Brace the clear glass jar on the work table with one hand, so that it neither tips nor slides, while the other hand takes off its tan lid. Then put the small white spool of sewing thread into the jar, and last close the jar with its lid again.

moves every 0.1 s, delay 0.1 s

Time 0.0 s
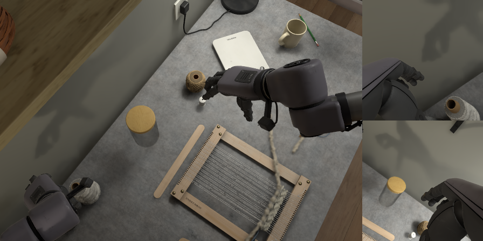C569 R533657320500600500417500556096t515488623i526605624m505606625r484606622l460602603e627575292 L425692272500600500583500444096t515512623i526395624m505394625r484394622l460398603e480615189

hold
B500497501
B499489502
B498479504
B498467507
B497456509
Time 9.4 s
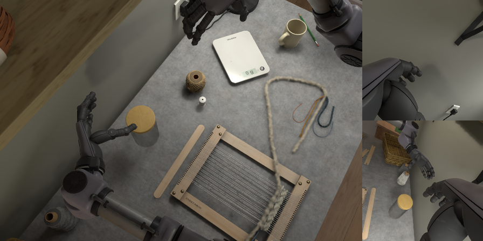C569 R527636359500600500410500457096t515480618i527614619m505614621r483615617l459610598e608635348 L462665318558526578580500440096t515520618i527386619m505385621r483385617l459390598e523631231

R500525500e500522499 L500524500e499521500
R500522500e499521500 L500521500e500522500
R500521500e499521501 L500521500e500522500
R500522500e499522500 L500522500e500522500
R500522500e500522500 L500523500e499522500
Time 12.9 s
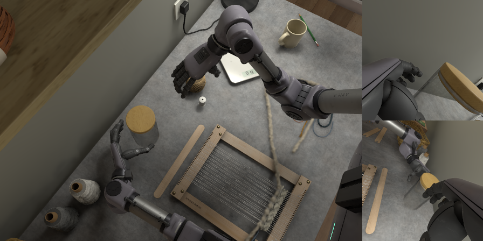C569 R517695354500600500415500448096t515484620i527612621m505612621r483612618l459607600e592694337 L468728326558526578580500440096t515519619i527387620m505386621r483386618l459391598e525687236

R462505479501489500500t500501500i500498501m500499501 L510503513t500496503m500505503l501504503
R462505480500489500500t500498500 L509502511t500497502i499505503m500505502r500505502l501504503
R461506479500489500500 L506501507t500496502i500504502m500505501r500504501l501504503
R461506479500489501500 Lt499493502i500504502m500505501r500504501l501504503
R461506479500489501500 Li500500499m500504500r500504501l501503502
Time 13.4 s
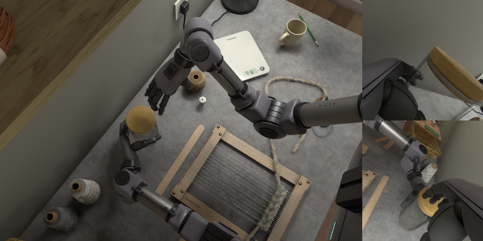C569 R497698344501600500427501432096t515483621i526611622m505612623r483611619l459607600e569688322 L473730333557526578580500441096t516515622i526393624m505394625r484394621l460398603e527687240

R463506481501489500500 Lt500501500m500506501r501506500l501504502
R463505481501489500500 Lm500505500l501504502
R465505481500490501500 Lm500505500r500505500
R473504485500492501500 Lm500504500r501506500
R482503490500495501500 Lm500505500l501503501
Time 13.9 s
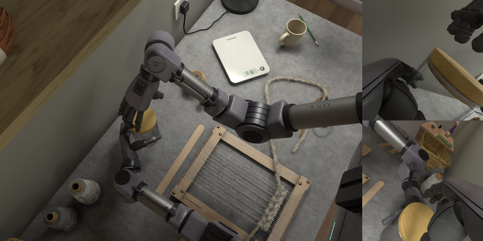C569 R477700333501600500442501419096t515483620i526611622m505612623r483611619l459607600e553677316 L473729333557526578580500441096t515516622i526394624m505402625r485401621l462404606e528687240

R490501495 Lm500505500r500505500l501504502
Lt500495502i500502501m500499500r500501500l500501500
R500500500500500500500 Lt500482505i499507502m500502500
Lt500469506i499513503m500506500r500501500
Lt501461505i499518504m500511500r500505501
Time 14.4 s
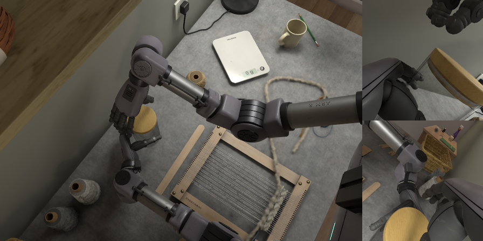C569 R472701331500600500445500416096t515483620i526611622m505612623r483611619l459607600e550673315 L473730332557526578580500440096t515517621i526396625m505404625r485406621l462407608e528687240

Lt500466504i499516503m500512500r501508501
R501502501 Li499516503m500513499
R502509501 Li499518503
R503516501t500502501i500498501m500497501r500498501l501495503 Li499515503
R503519500t500506503i499494503m500494503r501495502l502493504
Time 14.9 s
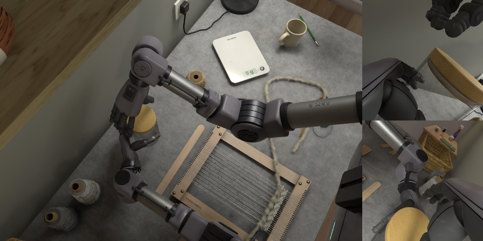C569 R473702331500600500445500416096t515483620i526611622m505612623r483611619l459607600e550673315 L473729333557526578580500441092t515509624i525401626m505404625r485405622l462406607e527687240

R501516500r501495502 Li500513503
R500509500t500505502i499495502m500495501r500495502
Rt500505501i500496501m500495500r500496501l500500501 Lt501469503i499517503
Rt500504501m500495500r500495500
Ri500496500m500494500r500495500
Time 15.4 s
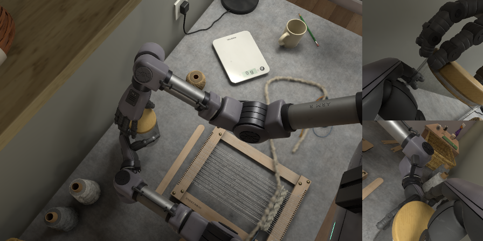C569 R473709331500600500445500416096t515489623i526603625m505604625r484605622l461600604e552675315 L472729332557526578580500440093t515509624i526398626m505404625r485405622l462406607e527687240

Ri499493500m500495500r500495500l501497501 Li500513503m500512500
R500500500m500495500r500495500l501496502
Ri499494500m500495500r500495500l501495502
Ri499494500m500495500r500495500l501495502 Li499517504
Rt500508502i500496501m500499500r501494500l501495502
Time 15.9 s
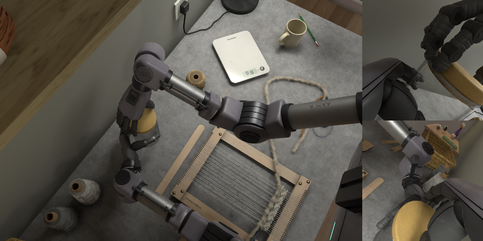C569 R473709331500600500445500416090t515491624i525596625m505597625r485597622l462594607e552675315 L473729333557526578580500440093t515509624i526398626m505405626r485406622l462406607e528687240

Rt500522503i499491501m500496500r500495500
Rt500535502i499484501m500493500 L501502500
Rt500538501i499480501m500490500 Li500516503m500510499
R499498500i498479501m500488500r500498500 L501503500
R498496499r500495500 L501504499t500468504i500516503r500504500
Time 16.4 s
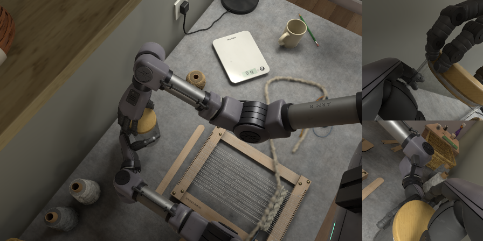C569 R474709331500600500445501416086t515495625i525595625m505597625r485591622l463589609e552675315 L472729333557526578580500441093t516510623i526399626m505406626r485407622l462406607e527687240

R498493499t501534501
R498490499i498478500 L502505498t498467504i500516503m500509500r500503500
R500491500 Li500515503m500508500r500502500
R500492500 Li500515503
Li500515503
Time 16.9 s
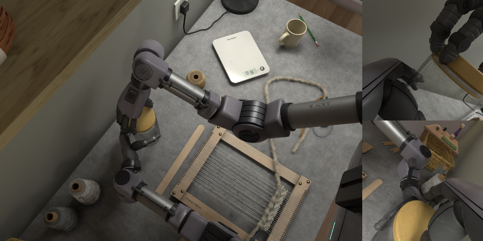C569 R473706331501600500445500416085t514495625i525595625m505597625r485590622l463589609e551674316 L473730333557526578580501441094t516511623i525399626m505406626r485407622l462406607e527687240

R500498499 Lt498467504i500515503r500503500
Rt503535501r500495500 Li500515503r500503500
Li500515503r500503500
Li500514503r500503500
Li500514503
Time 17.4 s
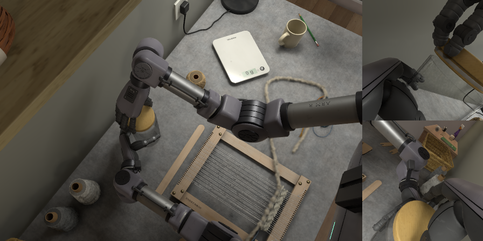C569 R473704331500600500445500416085t515495625i525595625m505597625r485590622l463589609e551674316 L473730333557526578580501441094t516511623i525399626m505406626r485407622l462406607e527687240

R501501499 Li500514503r500503500
Li500514503r500503500
Li500514503r500503500
Lt497468504i501513503r500503500
Li501513503
Li501513503
R501493501 L501504498i501513503m500509500r500504500
R502481503 L500503499i501514503
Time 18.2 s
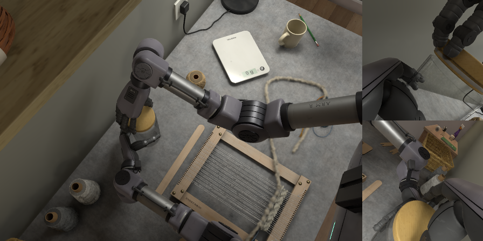C569 R473704331500600500445500416085t515495625i525595625m505597625r485590622l463589609e551674315 L473730333557526578580501440093t516511623i525399626m505406626r485406622l462406607e527687240

R507476514 Li501514503
R516483531 Li501514503m500510499
R524493546 L501503499i501514503r500504501
R526498551 Li501513503r500504501
R525503550 Li501513503r500505500
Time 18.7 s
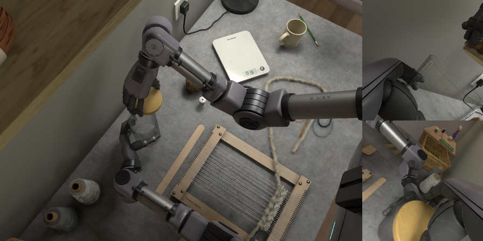C569 R480696345500600500445500416085t515495625i525595625m505597625r485590622l463589609e553674324 L473730333557526578580501441093t515511623i525399626m505406626r485406622l462406607e528687240

R524511547 Li501513503r500505500
R520526537t503534501i498479500 Li501513503r500505500
R513542522 Li501513503r500505500
R507553510 Li501513503r500506500
R505559507500500501500 Li501513503r500505500
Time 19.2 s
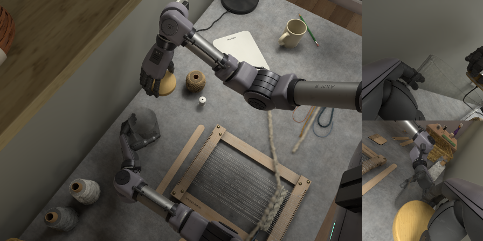C569 R489708363500600500445500416085t516495625i525595625m505596625r485590622l463589609e562676340 L473730333557526578580501441093t515511623i525399626m505406626r485407622l462406607e528687240

R505558507 Li501513503r500505500
R504556505 Li501513503r500504500
R503550503 Lt497469504i501513503r500505501
R501542501 Li501513503r499505501
R500530500t501517502i499489501m500494500r500498500 Li501513503r500505501
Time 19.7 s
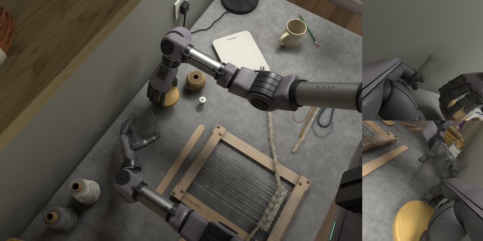C569 R491737366500600499445499416085t516495625i525595625m505596625r485590622l463589609e565678340 L473730333557526578580501441094t515511623i525399626m505406626r485406622l462406607e528687240

R500521499t499500500i500500501m500499500r500500501 Lt498469504i501513503r499505500
R500512500t500499500i500501500m500501500r500501500l500501500 Li501513503r499505500
R500505500r500501500 Li501513503r499505500
R500501500t500500501i500501500m500501500r500501500l500502499 Li501513503m500510500r499505500
Ri500501500m500501500r500502500 Li501513503r499505500
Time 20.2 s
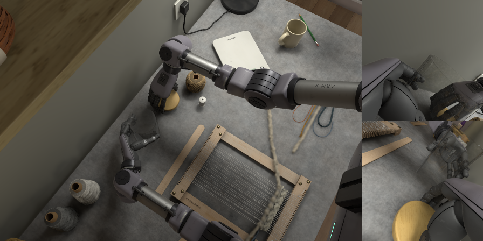C569 R491744366499600500445500416090t516492624i525597625m505598625r485591622l463589609e563676340 L473730333557526578580500441094t515511623i525399626m505406626r485406622l462406607e528687240

Rt500497499i500505500m500506500r500505500l499506498 Li501513503r499505500
Rt500493497i501508499m500510499r499511500l498510496 Li502513503r499506500
R501494500t500488494i501512496m500511497r499514498l497516492 Lt498470504i502513503r499506500
R501484500t500492496r499514497l498511494 Li502513503r499506500
R505474500t500497498 Li502513503r499505501
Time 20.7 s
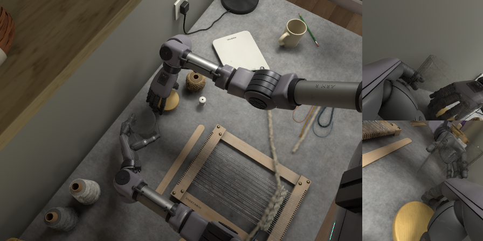C569 R491744366499600500446500416096t515486622i526606624m505607624r484602622l461597606e563677340 L473730333557526578580500440094t515511623i525399626m505406626r485407622l462406607e528687240

R512467499t500501501i500503498 Li502513503r499504501
R518468499 Li502513503r499505501
R518474499r500501500 Li502513503r499505500
R514483499 Li502513503r499505500
R507492499 Li502512503r499505500
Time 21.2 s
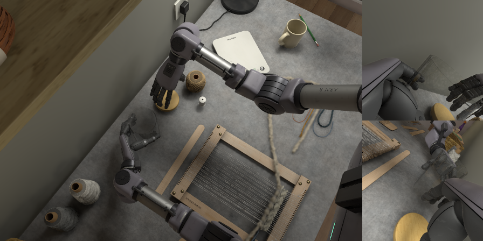C569 R497729366499600500445500416096t516483621i526606624m505611622r483611619l461601604e571683340 L473730333557526578580500440094t515511623i525399626m505406626r485406622l462406607e528687240

Li502512503r499505500
Li502513503r499505500
Li502513503r499505500
Rm500499500l500501499 Li502512503r499506500
Rt499501501i500503499m500482501r501492502 Li502512503r499506501
Rt499503502i500501500m500451488r504459498l504482504 Li502513503r499506501
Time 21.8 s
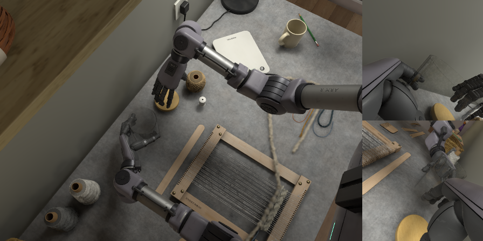C569 R499727366499600500445500416096t516483621i526606624m505610622r483611619l461600604e573684340 L473730333557526578580501440094t515511623i525399626m505406626r485407622l462406607e528687240

Rt500504502i500499501m500439465r505433472l510451494 Li502513503r499506501
Rt500504502m500456456r504442452l512440466 Li502512503r499505500
Rm500480465r502471451l508459453 Lt499470504i502512503r499505500
Rm500495484l502486465 Li502513503r499505500
Rm500498494l500501486 Li502513503r499505500
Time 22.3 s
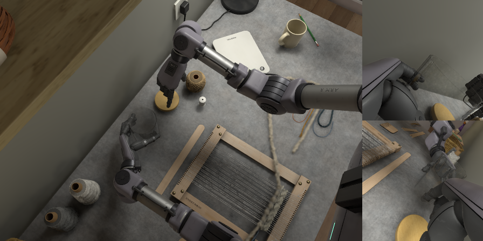C569 R499727366499600500445500416071t515488623i526604625m505545578r489540572l473537569e573684340 L473730333557526578580501441094t515511623i525399626m505406626r485406622l462406607e528687240

Rr500500497l500501494 Li502512503r499505500
Li502512503r499505500
Rm500500499 Lt499471504i502513503r499506501
Li502513503r499506501
R501499500t500507502i500498501 Li502512503r499506501
R504493500500501500500t500510502i500495501 Li502512503r499505500
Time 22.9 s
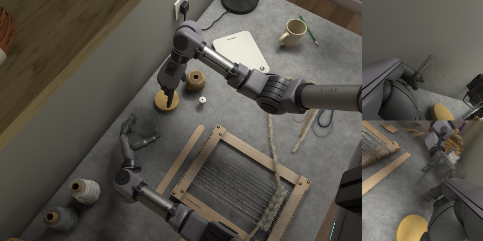C569 R499727366499600500445500416070t515488623i526603625m505544574r489540566l473538559e573684340 L473730333557526578580501440094t515511623i525399626m505406626r485406623l462406607e527687240

R508486499500502500500t500513501i499492500 Li502512503r499505500
R513476499500504500500t500512500i499490500 Li502512503r499505500
R517469499500505499500t500510500i499490500 Li502512503r499505500
R521465499500506499500t500509500i499490500 Li502512503r499505500
R523468499499507500500t500507500i499490500 Li502512503r499505500
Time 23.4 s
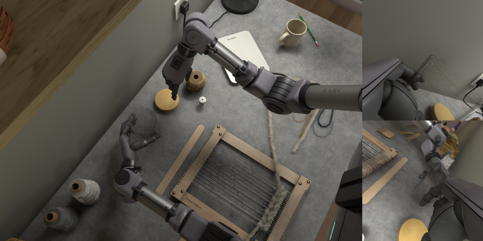C569 R504716365500600501441500420046t515505625i524590626m505544574r489540566l473538559e578687341 L473730333557526578580501440094t515511623i525399626m505406626r485406622l462406607e527687240

R527488498499507500500t500505500i499490500 L501503499i502512503r499506501
R530511499499508499500t500504500i500496500 Li503512503r499506501
R529527498499508499500i500496500 Li503512503r499506501
R524531499500507500500i500497500 Li503512503r498505500
R516530499500504500500t500502500 Li503512503r498505500
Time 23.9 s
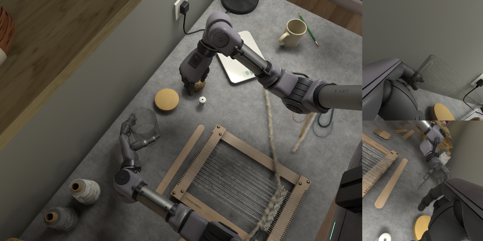C569 R518717365500600500430500428034t515513625i523579626m505544574r489540566l473538559e595692344 L473730333557526578580501440094t515511623i525399626m505406626r485406623l462406607e527687240

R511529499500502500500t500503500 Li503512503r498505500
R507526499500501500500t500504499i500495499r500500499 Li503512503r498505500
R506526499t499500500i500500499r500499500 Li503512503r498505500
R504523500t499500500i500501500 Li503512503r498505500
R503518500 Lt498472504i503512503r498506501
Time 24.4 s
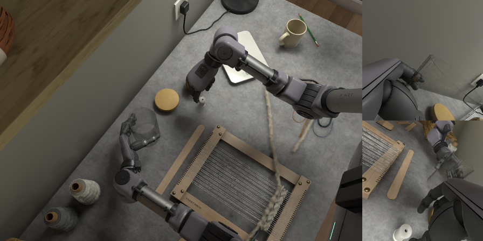C569 R523731364500600500428500431029t515516624i523575625m505544574r489540566l473538559e604696340 L473730333557526578580501440094t515511623i525399626m505406626r485406622l462406607e527687240

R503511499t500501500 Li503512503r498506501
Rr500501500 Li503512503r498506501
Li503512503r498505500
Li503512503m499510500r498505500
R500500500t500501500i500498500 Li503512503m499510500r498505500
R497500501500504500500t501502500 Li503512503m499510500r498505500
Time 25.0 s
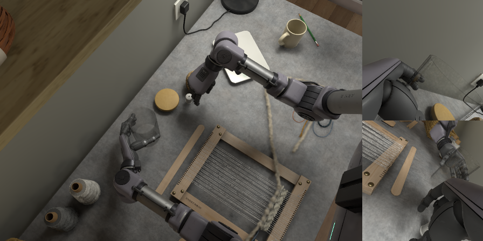C569 R523734364500600500428500430029t515516624i523577626m505544574r489540566l473538559e605696339 L472730333557526578580501440094t515511623i525399626m505406626r485406622l462406607e527687240

R493500502500509500500t501511498i499489498m500500498r500500498l500500499 Li503512503m499510500r498505500
R490500503500514500500t500502500i500498500m500499500r500499500l500499500 Li503512502r498505501
R487501503500517500500t500506499i499493499m500500499r500500499l500500499 Li503512502r498506501
R486501503500519500500t499497501i500504501m500500501r500500501l500500501 Li503511502r498506501
R485500504500519500500 Li503508502m499512499r498506500
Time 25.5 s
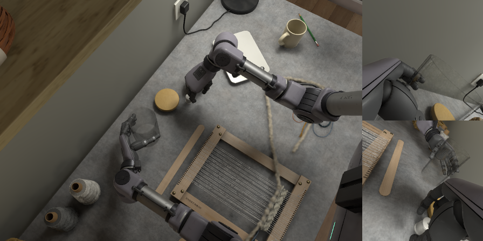C569 R520735366500600500417500444021t515521624i523571625m505543574r489540566l473537559e604697337 L473730333557526578580501440092t515510623i525402626m505405627r485406623l462406607e527687240

R485500504500520501500t500497501 Li504507502m499512499r498506500
R486501504501519501500i500501500 Li503509502m499512499r498506501
R489501502501515500500 Li503511503m499511500r498506501
R492500502501511500500 Li503511503m499511500r498506501
R496500501500506500500 Lt498473504i503511503m499511500r498505500
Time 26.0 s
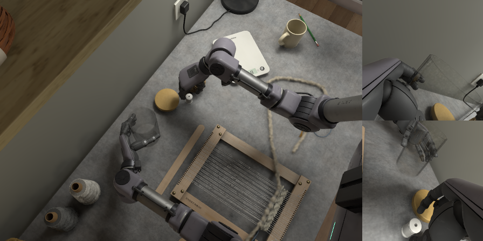C569 R513735367500600500404500472024t515519625i523573626m505543574r489540566l473538560e600699331 L473730333557526578580501440093t515510623i525400626m505405626r485406623l462406607e527687240

Li503512503r498504500
R500500500 Li503512503r498505500
R500500500 Li503513503r498505500
R500501500 Lt498473504i503512503r498505500
R501507500 Li504512503r498506501
R502513500501500500500t500503500i500499500 Li504512502m499511499r498506501
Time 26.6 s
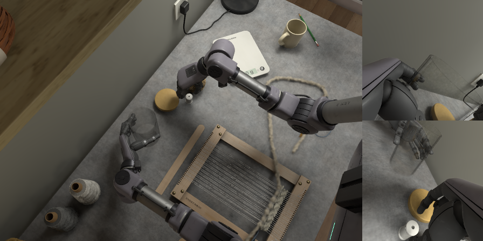C569 R511735368500600500402500479024t515519625i523573626m505543574r489540566l473538560e599699330 L472730333557526578580501441094t515511623i525399626m505405627r485406622l462406607e527687240

R502517500t500506500i500495500 Li504512503r498506501
R501515500t500506500 Li504511502m499511499r498505500
R500510500t500506500i500495500 Li504509502m499511500r498505500
Rt500505500i500495500 Li504512503m499511500r498505500
Rt500505500i500495500 Li504513503m499510500r498505500
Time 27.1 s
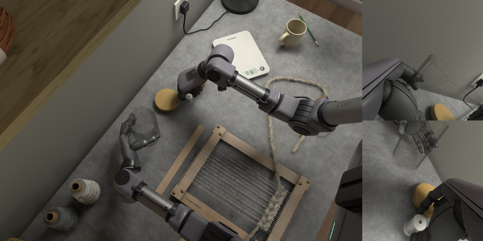C569 R511741368500600501402500479016t515525625i522569626m505544574r489540566l473538560e600699329 L472730333557526578580501441094t515511623i526398625m505405626r485406623l462406607e527687240

R501500499t500505500i500495500 Li504513503m499510500r498505500
Rt500505500i500495500 Li504512503m499511500r498506501
Rt500505500i500495500 Li504511502m499511499r498506501
Rt500502499i500498499 Li504511502m499511499r498506501
R500499500t501506498i500494498m500500499r500500499l500500499 Li504511502m499511499r498505500
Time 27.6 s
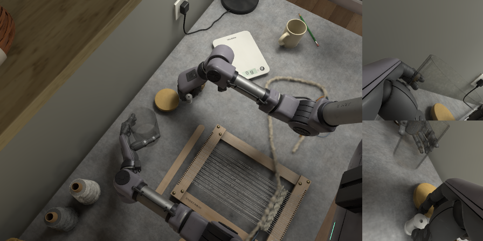C569 R512741368500600501402500479006t515531625i522562626m505543574r489540566l473538560e600699328 L472730333557526578580501441094t515510623i525399626m505405627r485406623l462406607e527687240

R500491500t501510496i499490496m500500497r500500497l500500497 Li504508502m499512500r498505500
R500481500t501512496i499489496 Li504508502m499512500r498506500
R500476501t501510497m500500497r500500497 Li504509502m499512500r498506501
R500477500m500500497r500500497l500500498 Li504510503m499512500r498506501
R500485500m500500497l500500498 Li504510502m499512499r498506501
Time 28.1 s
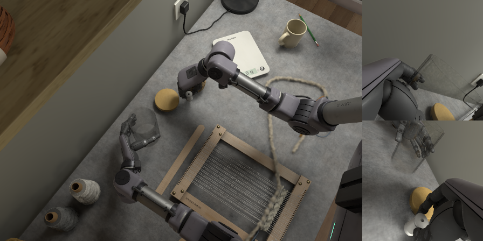C569 R512735368500600501402500479003t514534623i522561625m505544571r489540563l473538557e600699329 L473730333557526578580501440093t515510624i525400626m505405626r485406622l462406607e527687240

Rm500500497r500500497l500500498 Li504511503m499512500r497505500
Rm500500497r500500497l500500498 Li504513503m499511500r497505500
Li504512503m499511500r497504500
R500499500t503509498m500500497r500501497l500501498 Li504511503m499511500r497505501
R499489498500497501500 Li504511502m499511499r497506501
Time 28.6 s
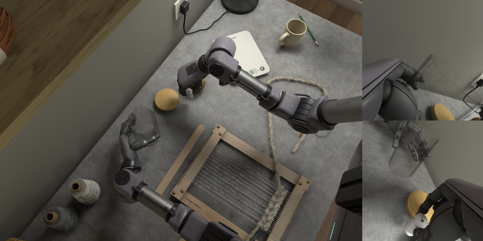C569 R511731368500600501402500479003t514534623i522560625m505544566r489540559l473538554e599699330 L472730333557526578580501441093t515510623i525399626m505405627r485406622l462406607e527687240

R496478495500494501500 Li504512503m499511500r497506501
R491473492501489502500m500501498r500501499l500501498 Li504511502m499512499r497505500
R487475488502484503500 Li505510502m499512499r497505500
R486477486502481504500 Li504512503m499511500r497505500
R486479485502480504500 Li504513503m499510500r497505500
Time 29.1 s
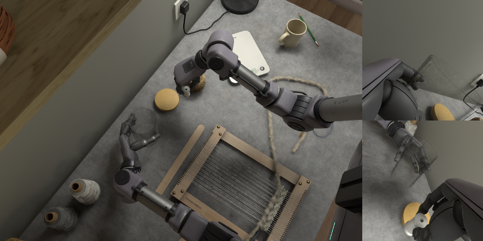C569 R508722365497600502406498465003t515534624i522561625m505544563r488542556l472539551e595697331 L472730333557526578580501441094t515511623i526398625m505405626r485406623l462406607e527687240

R486480485501480504500 Li504512503m499510500r497505500
R485480486501481504500 Li505511502m499511499r497505501
R485479487502481504500 Li505511502m499511499r497506501
R486479486502481504500 Li505512503m499511500r497505501
R486479486502480504500 Li505513503m499510500r497504500
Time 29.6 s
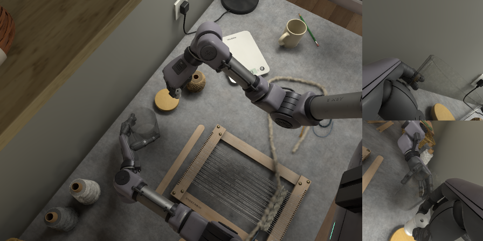C569 R500711358488599503424493435004t515534624i522561625m505545563r488542556l472539551e584693332 L472730333557526578580501441094t515511623i526398625m505406627r485406623l462406607e527687240

R486480486502480504500 Li505512503m499510500r497504500
R485479486502481504500 Li505511502m499511499r497504500
R485480486502482504500 Li505511502m499511499r497505500
R482480483502482504500 Li505511502m499511499r497505501
R478482480503483503500 Li505509502m499512500r497506501
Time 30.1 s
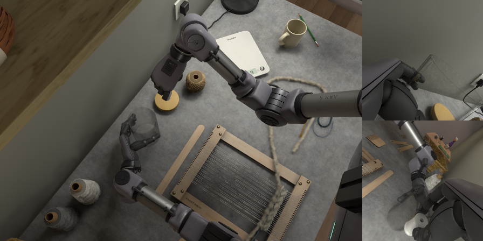C569 R492700350480598502451492413004t515534624i522561625m505545563r488542556l472539551e571687332 L473730333557526578580501441092t515510624i525401626m505405627r485405623l462406607e527687240

R473488474505489500500 Li505508502m499512500r497506501
R468495469506496498500 Li505508502m499513500r497506500
R467504468506501498500 Li505509502m499512500r497505500
R470511472506502498500 Li505510502m499512499r497505500
R482524482505501499500 Li505510502m499512499r497506501
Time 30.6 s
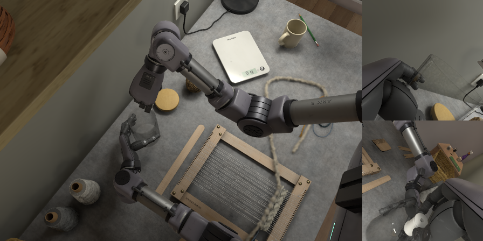C569 R478696337479598506466499406004t515534624i522561625m505545563r488542556l472539551e555678319 L472730332557526578580501440093t515510624i525400626m505405627r485405623l462406607e527687240

R492534492 Li505509502m499512500r497506501
R500538499 Li505508502m499512500r497506501
R501535500 Li505508502m499512500r497506501
R500527500 Li505510502m499513499r497505500
R500521500 Li505511502m499513499r497505500
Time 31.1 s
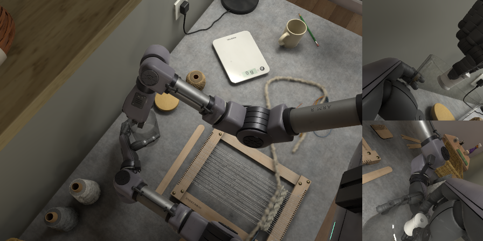C569 R473711332480597511465503406004t515534624i522561625m505545563r488542556l472539551e555678313 L472730332557526578580501441093t515510624i525400626m505404627r485405623l462406607e527687240

R501517501 Li505510502m499513499r497505500
R501515500t501507498i499492498r500501500l500501500 Li505508502m499512500r497506501
R501511500t501503499i500497499 Li506508502m499513500r497506501
R500505500t500499500i500501500r500499500l500499500 Li506509502m499513500r497506501
R500502500r500499500l500499500 Li506510502m499513499r497505501
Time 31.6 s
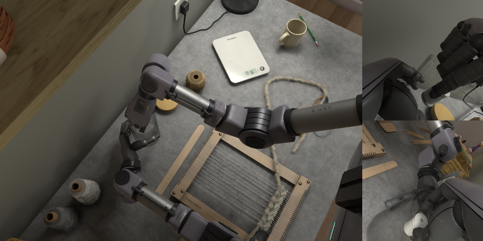C569 R473720333480597511465503406004t515534624i522561625m505545563r488543556l472540551e557680313 L472730332557526578580501440093t515510624i525400626m505404627r485405623l462406607e527687240

Rt500499500 Li506510502m499513499r497505500
Ri500501500 Li506509502m499513500r497505500
Rt500498500i500502500 Li506508502m499513500r497505500
R501499500t501492500i501507500m500499503r500499502l500500502 Li506508502m499513500r497506501
R500497500t500490500i501512500m500500506r500499505l500499505 Li506509502m499513499r497506501
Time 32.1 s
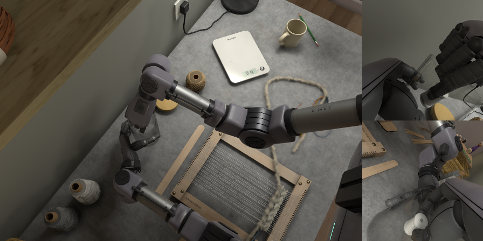C569 R473720333480597511465503406007t515532624i522563625m505545563r488542556l472539551e557680313 L472730333557526578580501440092t515510624i525401626m505405627r485405623l462406607e527687240

R500491499t500491500i501513500m500500506r500499505l500499505 Li506510502m499513499r497506501
R500484499t500489501i502515501m500500506r500499506l500499505 Li506510502m499512499r497505500
R501475498t499487501i501516501m500499505r500499505l500499504 Li506509502m499512500r497505500
R502469499t499488501i501512500m500499504r500500504 Li506508502m499513500r497505500
R503466505499501499500t500493500m500500503 Li506508502m499513500r497506501
